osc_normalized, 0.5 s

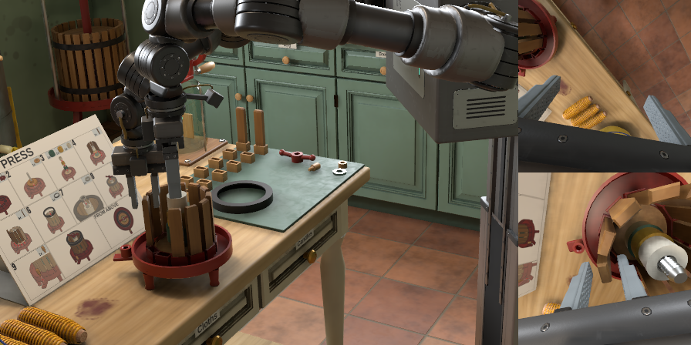R 663 -116 170, 0 -1 -100, -99 10 0, 34. L 594 152 331, 0 0 -100, 0 100 0, 110. Base. Camera 573 1552 916, -8 -92 -39, -99 12 -6

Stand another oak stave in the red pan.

[-0.007, -0.011, 0.135, 0.000, 0.000, 0.000, 0.38, 0.000, 0.000, 0.000, 0.000, 0.000, 0.000, -1.00, 0.000, 0.000, 0.000]
